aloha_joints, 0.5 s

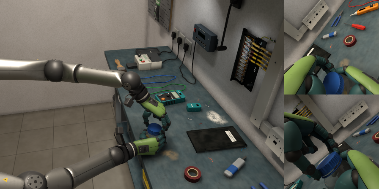R joints 57 -6 -80 34 111 26 31, 771 141 58, 51 85 -15, 86 -49 14, 38, tips 17 11 123, 21 69 124, 4 60 124, -12 64 119, -27 88 109. L joints 74 19 -67 55 61 -59 11, 754 111 103, 0 0 -100, -92 39 0, 46, tips 0 -16 122, 26 -75 125, 8 -80 126, -10 -43 56, -22 -41 51. Camera 554 -650 784, 16 82 -55, 99 -17 3
[1.289, 0.338, -1.165, 0.969, 1.065, -1.032, 0.188, 0.48, 0.000, -0.016, 0.122, 0.026, -0.075, 0.125, 0.008, -0.080, 0.126, -0.010, -0.043, 0.056, -0.022, -0.041, 0.051, 1.000, -0.102, -1.389, 0.597, 1.937, 0.449, 0.542, 0.39, 0.017, 0.011, 0.123, 0.021, 0.069, 0.124, 0.004, 0.060, 0.124, -0.012, 0.064, 0.119, -0.027, 0.088, 0.109]

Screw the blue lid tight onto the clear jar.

[1.290, 0.338, -1.164, 0.966, 1.070, -1.034, 0.176, 0.34, 0.018, -0.057, 0.111, 0.022, -0.056, 0.120, 0.006, -0.055, 0.118, -0.010, -0.043, 0.056, -0.021, -0.041, 0.051, 1.003, -0.094, -1.396, 0.603, 1.924, 0.443, 0.561, 1.00, 0.015, -0.016, 0.122, 0.021, 0.102, 0.125, 0.004, 0.103, 0.125, -0.012, 0.100, 0.121, -0.028, 0.104, 0.102]
